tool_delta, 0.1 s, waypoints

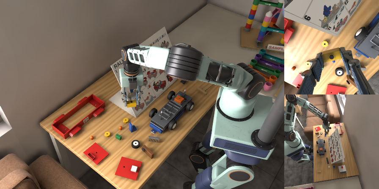R -39 985 891, -2 100 0, 98 2 17, 43. Base. Camera 1138, 1 73 69, 100 -1 0

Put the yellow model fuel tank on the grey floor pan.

R485597467498500561494 B500500500
